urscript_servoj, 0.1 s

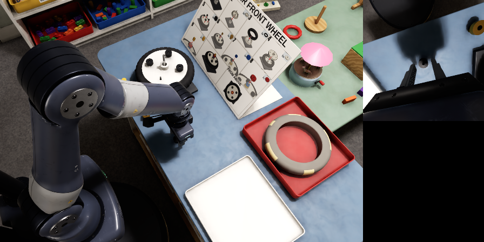R joints -10 32 104 0 45 9, 434 66 30, -1 0 -100, -1 100 0, 41. Torso joints 412. Base. Camera 249 -266 843, 24 41 -88, 86 -51 0
servoj([-0.1700, 0.5511, 1.8102, 0.0073, 0.7868, 0.1594])
rq_move(159)
set_torso([0.412])
set_base([0.000, 0.000, 0.0000])

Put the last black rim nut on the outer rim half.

servoj([-0.1702, 0.5768, 1.8183, 0.0077, 0.7521, 0.1591])
set_base([0.000, 0.000, 0.0001])
